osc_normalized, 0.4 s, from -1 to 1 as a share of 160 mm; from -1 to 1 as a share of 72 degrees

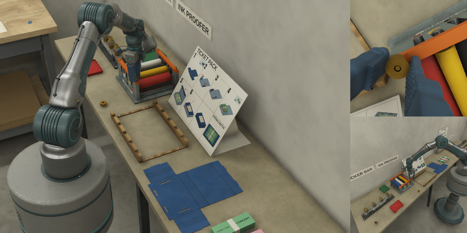R 495 482 126, 0 -1 -100, 70 71 -1, 27. Base. Camera -159 -1248 1324, 35 71 -61, 90 -45 -1

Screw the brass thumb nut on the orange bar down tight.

[0.019, -0.070, -0.001, 0.000, -0.007, -0.666, 0.51, 0.000, 0.000, 0.000]
